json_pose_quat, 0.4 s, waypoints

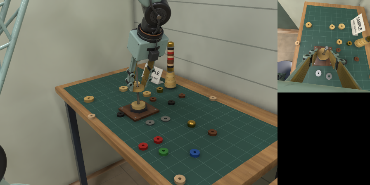R 309 -615 935, 42 -4 -91, -9 -100 0, 53. Camera -501 -74 1343, 75 -50 -42, -57 -82 -4
{"arm": {"position": [0.309, -0.615, 0.935], "rotation": [0.010, 0.975, -0.045, 0.218], "gripper": 0.053}}

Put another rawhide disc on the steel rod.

{"arm": {"position": [0.309, -0.615, 0.875], "rotation": [0.012, 0.975, -0.047, 0.216], "gripper": 0.048}}
